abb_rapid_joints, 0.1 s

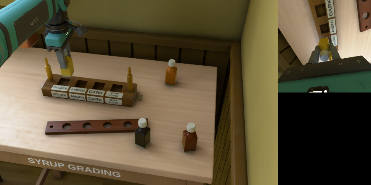R joints -2 -1 102 0 79 -88, 645 23 116, 1 0 -100, -100 -1 -1, 33. Camera -159 -390 761, 72 15 -67, 19 -98 -1
MoveAbsJ [-2.3,-1.2,101.5,-0.2,79.2,-88.3], vmax, fine, tool0;
g_MoveTo 33.4;

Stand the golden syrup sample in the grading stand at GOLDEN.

MoveAbsJ [-4.2,-2.0,103.7,-0.2,78.1,-85.9], vmax, fine, tool0;
g_MoveTo 23.6;
